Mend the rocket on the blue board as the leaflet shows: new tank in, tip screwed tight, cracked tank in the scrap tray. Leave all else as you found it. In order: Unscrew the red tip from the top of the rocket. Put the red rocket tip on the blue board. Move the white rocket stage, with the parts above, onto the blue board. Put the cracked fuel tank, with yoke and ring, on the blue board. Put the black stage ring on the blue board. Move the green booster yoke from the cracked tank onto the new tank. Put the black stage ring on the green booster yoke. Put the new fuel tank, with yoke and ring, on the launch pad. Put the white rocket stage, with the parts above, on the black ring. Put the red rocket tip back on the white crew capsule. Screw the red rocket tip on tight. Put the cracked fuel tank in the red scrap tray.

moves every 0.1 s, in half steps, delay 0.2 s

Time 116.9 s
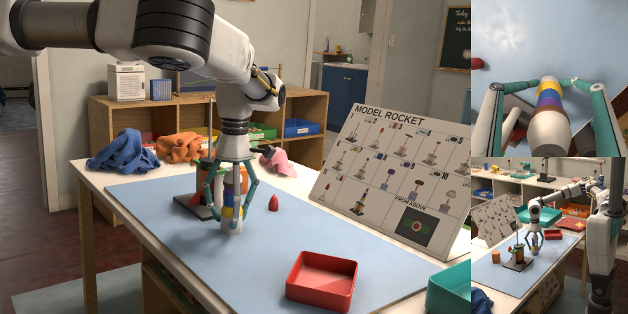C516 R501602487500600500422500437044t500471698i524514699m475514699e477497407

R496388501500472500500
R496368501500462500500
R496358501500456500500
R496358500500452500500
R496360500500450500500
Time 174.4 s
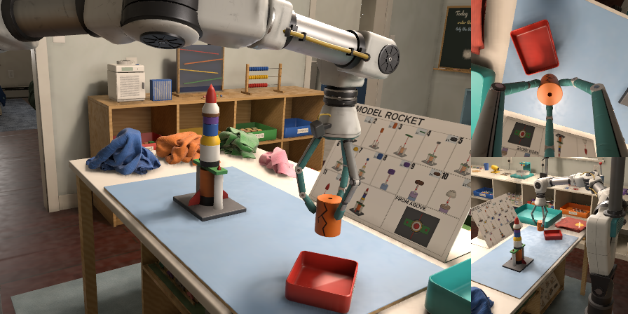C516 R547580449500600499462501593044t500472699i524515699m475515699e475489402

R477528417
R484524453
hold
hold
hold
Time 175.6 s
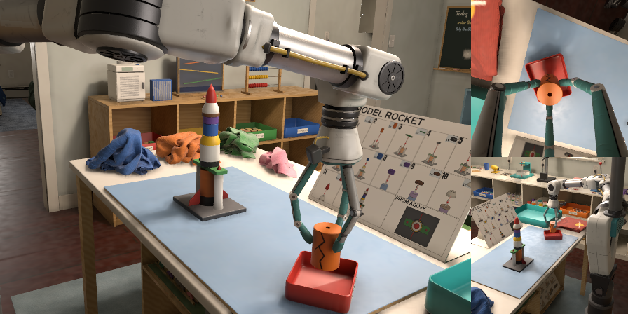C516 R543585429499600500462500592044t500472699i524515699m475515699e467493385

R496548500502500499500
R496534500
R496518500
hold
hold
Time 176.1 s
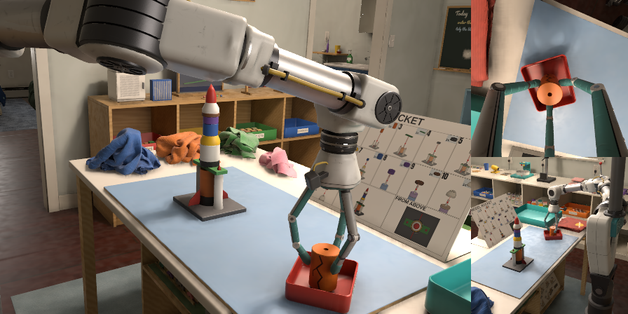C516 R542595428499600501462499592044t500472699i524514699m475515699e467496385

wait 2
Rt500506499i491495498m508494498
Rt500501500i500500501m500500501
Rt500499500i501500500m499501500
Rt500498500i501501500m499501500
Ri502501499m499501499
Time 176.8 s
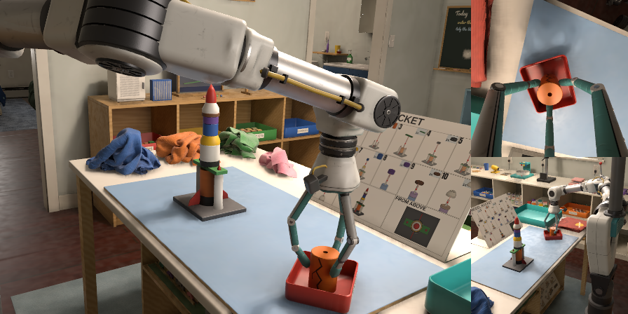C516 R542596428499600501462499592047t500471699i526515700m473516700e467497385

Rt500498500i502501500m498501500
Rt500492500i507504500m493503500
Rt500486500i512506500m489506500
Rt500487500i512506500m489506500
Rt500492500
Ri503502500
hold
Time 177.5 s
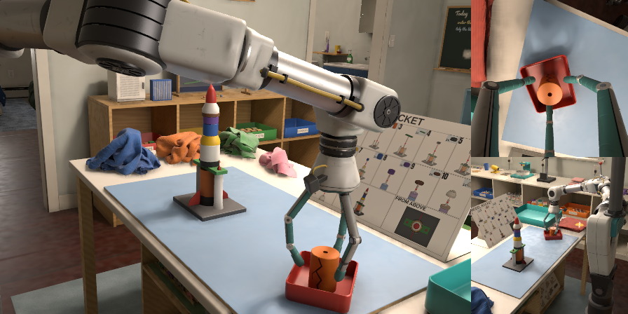C516 R542596428499600501462499592074t500456699i538521699m462522699e467497385

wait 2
R496478501t500498500i502501500m498501500
R496456501t500497500
R496424501t500495500i504503500m496502500
R496400500t500498500i502501500m498501500e495470493
R498382501t500494500i506503500m494503500
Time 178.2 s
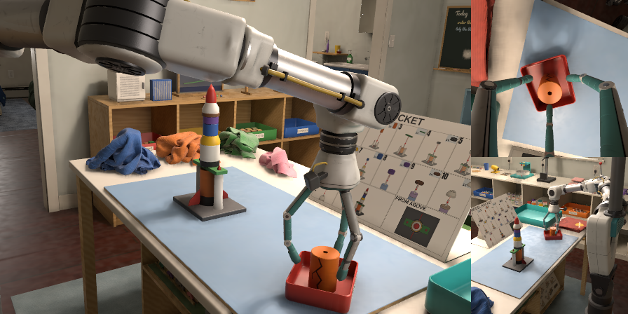C516 R542593428499600501462499592083t500452699i542524699m458524700e467496385

R498374501t500498500i502501500m498501500
R496376501t500493500i506504500m494504500
R496382500t500498500i502501500m498501500
R496402500t500494500i505503500m495503500
R496426500
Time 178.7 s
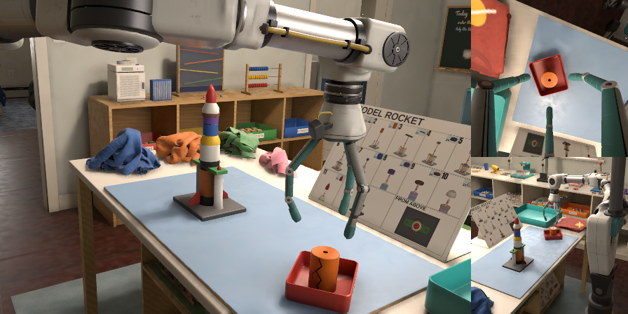C516 R542572428500600501462499592096t500445699i547527699m453527700e465490383

R496454501
hold
hold
hold
hold
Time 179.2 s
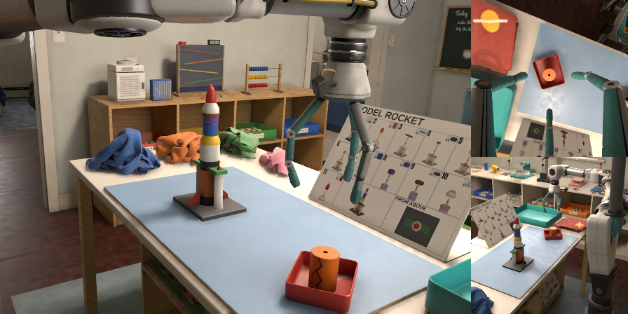C516 R542558428499600501462499592107t500440699i552530699m448530700e464486383

hold
hold
hold
hold
hold
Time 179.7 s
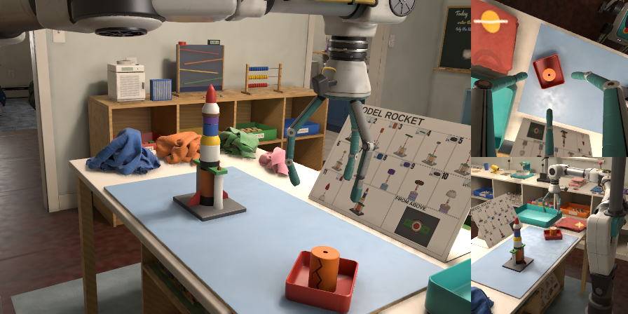C516 R542558428499600501462499592107t500440699i552530699m448530700e465486383

hold
hold
hold
hold
hold
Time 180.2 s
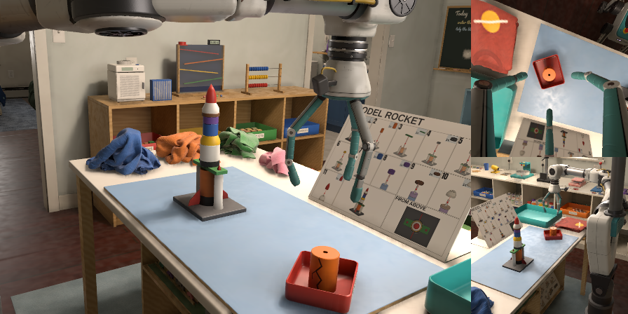C516 R542558428499600501462499592107t500440699i552530699m448530700e465486383

done
